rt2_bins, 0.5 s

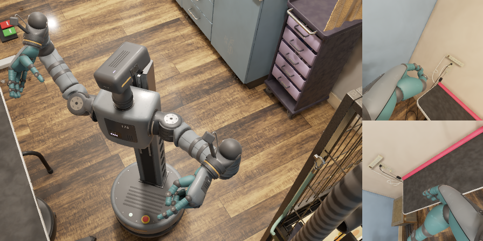R 194 -258 1317, 71 60 -38, 45 -79 -41, 96, tips 15 -12 123, 21 106 124, 4 106 125, -13 107 122, -28 104 102. L 425 290 1315, 33 -85 -41, -94 -31 -11, 0, tips 34 -80 95, 29 -111 121, 5 -40 66, -10 -37 61, -23 -37 59. Camera 779 454 2242, -54 -17 -82, -30 95 0

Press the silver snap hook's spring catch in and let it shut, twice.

0 128 128 128 128 128 128 0 128 128 128 128 128 128 128 128 128 128 128 128 128 128 128 115 145 140 143 128 154 255 128 129 128 128 128 128 128 127 127 128 128 127 128 128 126
